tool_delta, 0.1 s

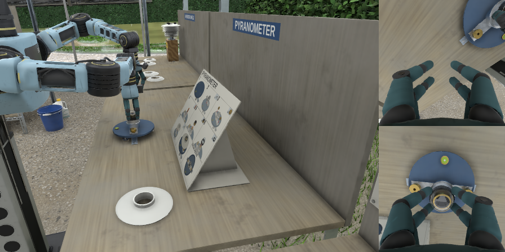R -252 412 1060, -1 100 0, -29 0 96, 33, tips 19 -25 130, 19 25 130, -19 25 131, -19 -24 130. L -269 351 1247, 0 100 0, -55 0 -84, 30, tips 19 24 131, 19 -23 131, -19 -23 131, -19 23 131. Base. Camera 498, -1 41 91, 100 3 0

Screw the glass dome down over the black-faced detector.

R501500499500500452504t500497500i500503500m500503500r500497500 L500500500500500500501t500499500i500500500m500500500r500500500
